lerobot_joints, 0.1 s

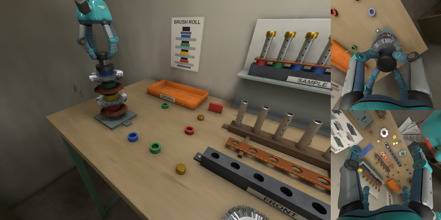R joints 131 73 -84 91 132 -114 -36, 354 -270 559, 0 0 -100, 0 100 0, 126, tips 0 -73 123, 72 0 123, 0 72 123, -72 0 123. L joints 93 81 -99 97 -74 75 -157, 461 409 224, -1 -1 -100, -99 12 1, 44, tips 0 28 123, 28 0 123, 0 -29 123, -29 0 123. Torso joints 537. Base. Head 28 31. Camera 155 42 303, 75 40 -52, 47 -88 0
{"right_j1.pos": 131.5, "right_j2.pos": 72.7, "right_j3.pos": -83.8, "right_j4.pos": 91.2, "right_j5.pos": 132.0, "right_j6.pos": -114.5, "right_j7.pos": -36.0, "right_grip.pos": 100, "right_thumb_x.pos": 0.0, "right_thumb_y.pos": -72.6, "right_thumb_z.pos": 123.2, "right_index_x.pos": 72.4, "right_index_y.pos": 0.0, "right_index_z.pos": 123.3, "right_middle_x.pos": 0.0, "right_middle_y.pos": 72.4, "right_middle_z.pos": 123.3, "right_ring_x.pos": -72.4, "right_ring_y.pos": 0.0, "right_ring_z.pos": 123.3, "left_j1.pos": 93.2, "left_j2.pos": 80.5, "left_j3.pos": -98.8, "left_j4.pos": 96.7, "left_j5.pos": -73.7, "left_j6.pos": 74.8, "left_j7.pos": -156.7, "left_grip.pos": 35, "left_thumb_x.pos": 0.0, "left_thumb_y.pos": 28.2, "left_thumb_z.pos": 123.0, "left_index_x.pos": 28.4, "left_index_y.pos": 0.0, "left_index_z.pos": 123.0, "left_middle_x.pos": 0.0, "left_middle_y.pos": -29.1, "left_middle_z.pos": 122.7, "left_ring_x.pos": -28.6, "left_ring_y.pos": 0.0, "left_ring_z.pos": 122.7, "t1.pos": 536.5, "forward.pos": 0.0, "left.pos": 0.0, "turn_left.pos": 0.0, "pan.pos": 27.8, "tilt.pos": 31.5}

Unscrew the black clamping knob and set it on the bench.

{"right_j1.pos": 131.4, "right_j2.pos": 72.7, "right_j3.pos": -83.8, "right_j4.pos": 91.2, "right_j5.pos": 132.0, "right_j6.pos": -114.5, "right_j7.pos": -36.1, "right_grip.pos": 100, "right_thumb_x.pos": 0.0, "right_thumb_y.pos": -72.5, "right_thumb_z.pos": 123.2, "right_index_x.pos": 72.3, "right_index_y.pos": 0.0, "right_index_z.pos": 123.3, "right_middle_x.pos": 0.0, "right_middle_y.pos": 72.3, "right_middle_z.pos": 123.3, "right_ring_x.pos": -72.3, "right_ring_y.pos": 0.0, "right_ring_z.pos": 123.3, "left_j1.pos": 93.2, "left_j2.pos": 80.5, "left_j3.pos": -98.8, "left_j4.pos": 96.7, "left_j5.pos": -73.6, "left_j6.pos": 74.7, "left_j7.pos": -155.4, "left_grip.pos": 28, "left_thumb_x.pos": 0.0, "left_thumb_y.pos": 23.2, "left_thumb_z.pos": 123.0, "left_index_x.pos": 23.3, "left_index_y.pos": 0.0, "left_index_z.pos": 123.0, "left_middle_x.pos": 0.0, "left_middle_y.pos": -25.1, "left_middle_z.pos": 122.7, "left_ring_x.pos": -24.6, "left_ring_y.pos": 0.0, "left_ring_z.pos": 122.7, "t1.pos": 536.5, "forward.pos": 0.3, "left.pos": 0.0, "turn_left.pos": 0.0, "pan.pos": 27.7, "tilt.pos": 31.5}
